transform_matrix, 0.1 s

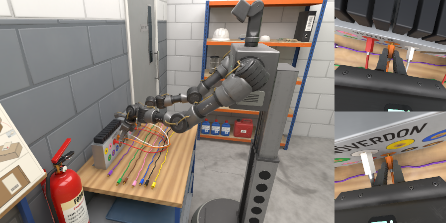R 725 -193 58, 46 0 -89, -1 -100 0, 15. L 727 102 119, 46 -1 -89, -1 -100 0, 15. Base. Camera 214 1126 771, 20 -90 -40, -98 -22 0
right matrix: 0.890 -0.010 0.456 0.725 -0.010 -1.000 -0.002 -0.193 0.456 -0.003 -0.890 0.058; gripper: 0.015
left matrix: 0.888 -0.011 0.459 0.727 -0.009 -1.000 -0.007 0.102 0.459 0.002 -0.888 0.119; gripper: 0.015
base: 0.000 0.000 0.000

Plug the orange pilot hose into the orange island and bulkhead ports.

right matrix: 0.878 -0.019 0.479 0.744 -0.014 -1.000 -0.014 -0.194 0.479 0.005 -0.878 0.057; gripper: 0.000
left matrix: 0.874 -0.011 0.486 0.746 -0.008 -1.000 -0.007 0.102 0.486 0.002 -0.874 0.119; gripper: 0.000
